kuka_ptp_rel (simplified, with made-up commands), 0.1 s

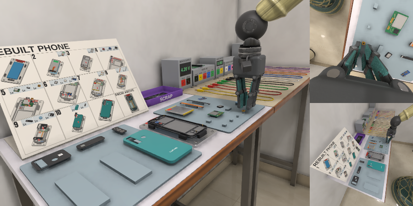R joints 164 25 0 117 -32 -50 106, 619 -360 918, 0 0 -100, 100 -2 0, 14. Torso joints 442. Camera 370 319 1140, 67 -69 -29, -73 -68 -7

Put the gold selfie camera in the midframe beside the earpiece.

PTP_REL {A1 -0.10, A2 -0.03, A3 -0.06, A4 0.11, A5 -0.04, A6 0.25, A7 0.03}
